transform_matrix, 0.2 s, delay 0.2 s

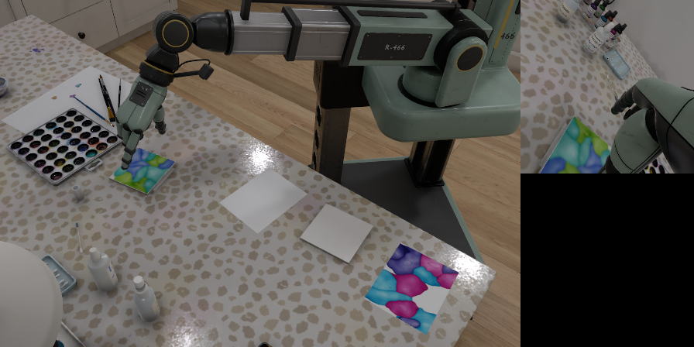R 236 -654 79, -10 -18 -98, 84 -54 1, 72, tips 15 -12 123, 15 106 123, 6 44 74, -10 41 66. Camera 962 -467 711, -70 4 -71, 8 100 -2
matrix: 0.527 0.844 -0.102 0.236 0.825 -0.537 -0.175 -0.654 -0.203 0.009 -0.979 0.079; gripper: 0.072; thumb: 0.015 -0.012 0.123; index: 0.015 0.106 0.123; middle: 0.006 0.044 0.074; ring: -0.010 0.041 0.066

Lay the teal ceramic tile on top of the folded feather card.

matrix: 0.467 0.845 -0.258 0.257 0.730 -0.534 -0.427 -0.620 -0.499 0.011 -0.867 0.143; middle: 0.006 0.044 0.075
